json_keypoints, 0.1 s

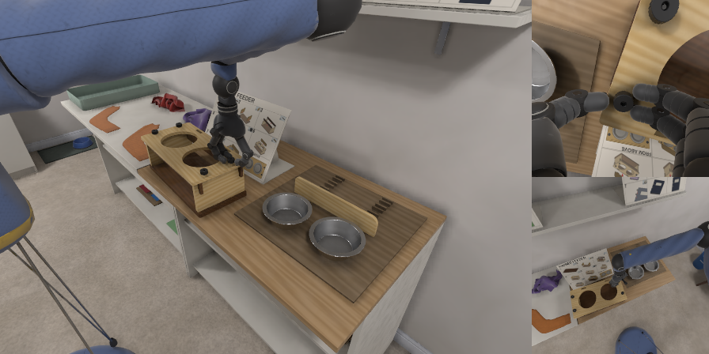R 707 -198 156, 1 0 -100, -2 100 0, 27, tips 0 -26 158, 15 24 160, -15 24 160. Base. Camera 55 -794 685, 68 48 -56, 57 -82 0
{"arm": {"points": [706.0, -197.9, 275.9, 707.5, -221.7, 155.9, 706.4, -174.7, 155.8], "thumb": [0.0, -25.5, 158.5], "index": [15.2, 24.0, 159.6], "middle": [-15.2, 23.8, 160.0]}, "base": [0.0, 0.0, 0.000]}

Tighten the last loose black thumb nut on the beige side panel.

{"arm": {"points": [707.4, -197.9, 275.4, 718.5, -218.8, 155.5, 698.0, -176.5, 155.4], "index": [15.2, 24.6, 159.7], "middle": [-15.2, 23.6, 160.1]}}
